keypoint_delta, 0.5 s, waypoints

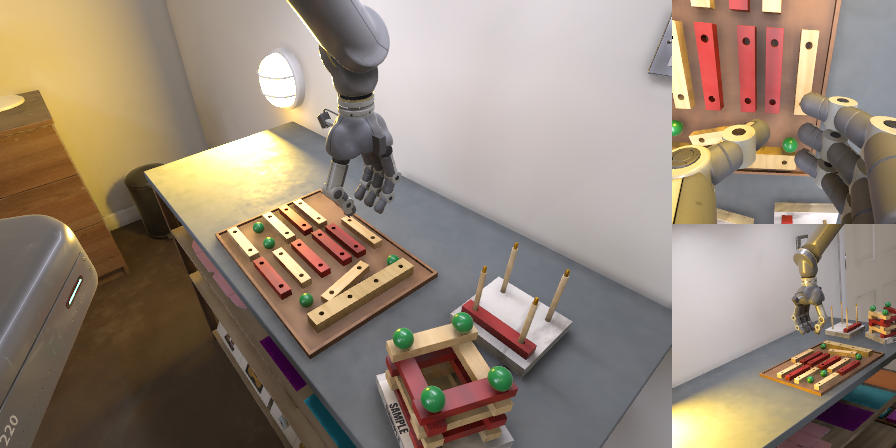R 20 406 613, 1 100 0, 81 -1 59, 25, tips 0 -25 176, 30 23 178, 0 23 178, -30 23 178. Base. Camera 531, -4 60 80, 100 6 0

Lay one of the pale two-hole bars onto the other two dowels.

R392550629494500497502501501t500500500i500500500m500500500r500499500 B500500500
